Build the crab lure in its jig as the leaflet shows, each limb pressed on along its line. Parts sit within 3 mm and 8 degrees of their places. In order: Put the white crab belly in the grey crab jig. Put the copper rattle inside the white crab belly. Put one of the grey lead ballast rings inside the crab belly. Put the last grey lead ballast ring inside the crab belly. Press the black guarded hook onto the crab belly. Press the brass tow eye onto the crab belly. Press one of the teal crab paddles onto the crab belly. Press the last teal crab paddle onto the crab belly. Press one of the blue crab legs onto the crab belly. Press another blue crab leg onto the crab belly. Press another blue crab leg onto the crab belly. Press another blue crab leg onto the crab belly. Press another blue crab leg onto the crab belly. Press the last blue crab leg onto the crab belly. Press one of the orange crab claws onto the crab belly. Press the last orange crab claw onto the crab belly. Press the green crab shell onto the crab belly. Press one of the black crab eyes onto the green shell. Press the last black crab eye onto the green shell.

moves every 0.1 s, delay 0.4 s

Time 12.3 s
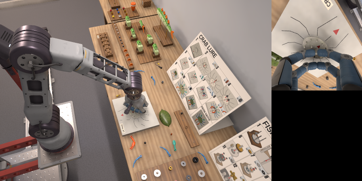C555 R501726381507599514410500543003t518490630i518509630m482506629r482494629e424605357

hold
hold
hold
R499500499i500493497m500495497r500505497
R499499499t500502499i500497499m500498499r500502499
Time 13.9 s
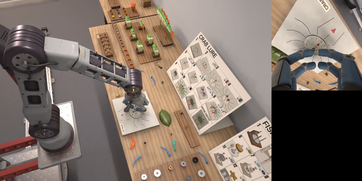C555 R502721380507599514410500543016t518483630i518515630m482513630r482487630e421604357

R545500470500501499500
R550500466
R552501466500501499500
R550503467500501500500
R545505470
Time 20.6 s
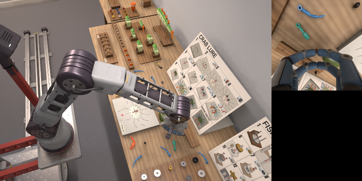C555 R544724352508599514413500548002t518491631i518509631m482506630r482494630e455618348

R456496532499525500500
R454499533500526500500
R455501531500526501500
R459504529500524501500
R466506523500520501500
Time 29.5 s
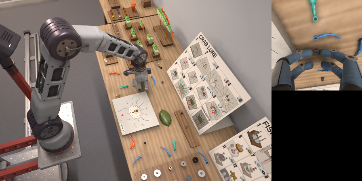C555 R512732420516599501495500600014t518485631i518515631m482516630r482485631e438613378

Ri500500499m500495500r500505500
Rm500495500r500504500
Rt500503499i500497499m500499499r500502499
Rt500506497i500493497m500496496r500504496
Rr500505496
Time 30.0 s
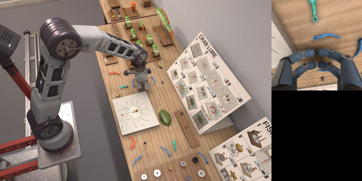C555 R512732420516599501495500600009t518487631i518512631m482508631r482492631e438613378

R500499500t500504498
R500495500t500504499m500496498r500504498
R500490500
R500484500
R500482500
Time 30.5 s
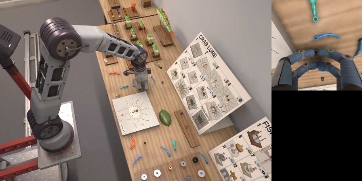C555 R512732420516599501495500600007t518488630i518510630m482507629r482494629e438613378

R500487500
hold
R500500500
hold
hold
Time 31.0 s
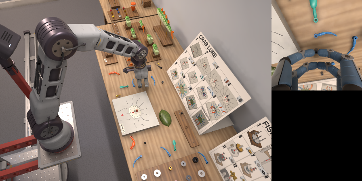C555 R512725420516599501495500600007t518488631i518510631m482507629r482494629e435611376

R499498495500504500500
R498495487500511500500
R495492475500521500500
R493492464500530500500
R490492451500540500500
R487494443499547501500
R485497441499550501500
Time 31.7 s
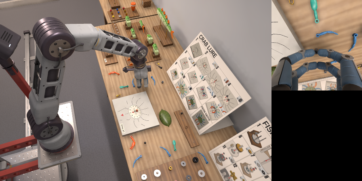C555 R511723416516599498510500600007t518488631i518510631m482507629r482494629e433610374

R484502443499549500500
R486505451499543500500
R488506461499535500500
R492505474499524500500
R494504484500514500500
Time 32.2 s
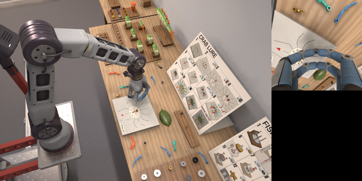C555 R504721388510599488577500564007t518488631i518510631m482507629r482494629e426606364

R498503493500506500500
hold
hold
hold
hold
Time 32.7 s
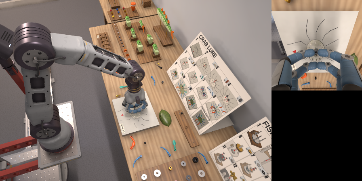C555 R500724376505599486595500531007t518488631i518510631m482507629r482494629e425605361

R499501501
R499502501499501500500
R499502501
R500503500
R500503500
R500504500
R500503500
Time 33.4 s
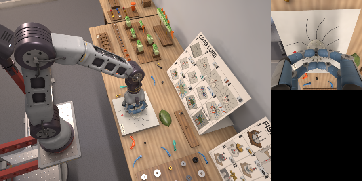C555 R500724376505599484595500530007t518488631i518510631m482507629r482494629e425605361

R500504500
R500503500
R500503500
R500503500
R500504500
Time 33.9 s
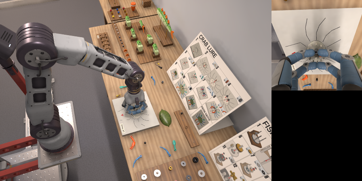C555 R500726376504599484595500530007t518488631i518510631m482507629r482494629e426606362

hold
R500500500
hold
hold
hold
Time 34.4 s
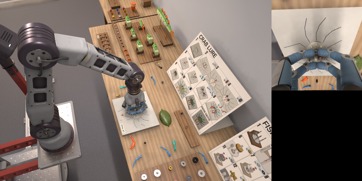C555 R500727376505599485595500530007t518488630i518511630m482507629r482494629e427606362

hold
R500500500
Rt500502499i500497498m500498499r500502499
Rt500500499i500499500m500499500r500501500
Rt500499500i500501500m500501500r500499500
hold
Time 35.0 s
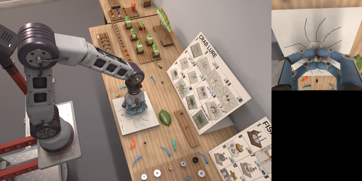C555 R500727376504599484595500530007t518488631i518511631m482507629r482494629e427606362

Rt500498500i500502500m500501499r500499499
Rt500498500i500502500m500501500r500499500
Rt500495500i500505500m500507500r500493500
Rm500508501r500491501
Rt500498500
hold
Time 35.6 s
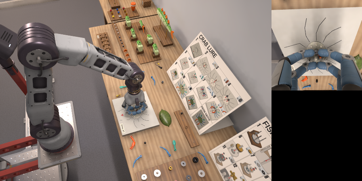C555 R500727376505599484595500530009t518487631i518512631m482508629r482493630e427606362

hold
hold
hold
R500499500
R500496500
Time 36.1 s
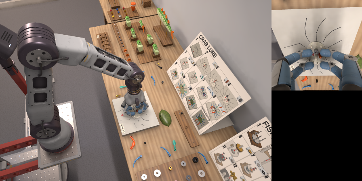C555 R500727376505599484595500530017t518483631i518516631m482516630r482484631e427606362

R500492500
R500489500
R500488500
R501491502t500499500i500502500m500502500r500498500
R504495506
R510499512i500501500
R517500519
